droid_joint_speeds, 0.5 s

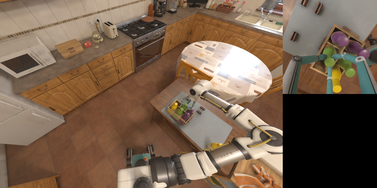R joints -5 123 5 112 119 -72 -103, 480 -484 168, 0 2 -100, -57 82 2, 19, tips 0 -16 198, 12 7 198, -15 8 198. Torso joints 269. Base. Camera 140 -20 980, 54 -6 -84, -13 -99 -1

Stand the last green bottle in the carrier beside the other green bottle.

[-0.01, -0.01, 0.00, 0.00, -0.01, 0.01, 0.00, 0.89, 0.000, -0.039, 0.012, 0.048, 0.029, 0.022, -0.051, 0.038, 0.024, 0.000, 0.000, 0.000, 0.000]
